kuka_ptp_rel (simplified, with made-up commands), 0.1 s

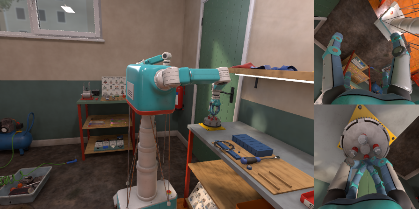R joints 92 27 -98 70 -78 68 165, 524 -82 97, 0 0 -100, 28 96 0, 0, tips 0 -6 118, 8 0 120, 0 7 119, -7 0 120. L joints 52 93 -20 129 -65 106 -34, 299 363 330, 0 0 -100, 0 -100 0, 126, tips 0 73 123, 73 0 123, 0 -73 123, -73 0 123. Torso joints 470. Base. Camera -366 -1096 482, 36 90 -24, 93 -36 3

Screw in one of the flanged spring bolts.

R: PTP_REL {A1 0.15, A2 0.17, A3 0.09, A4 0.03, A5 0.12, A6 0.18, A7 -0.13}
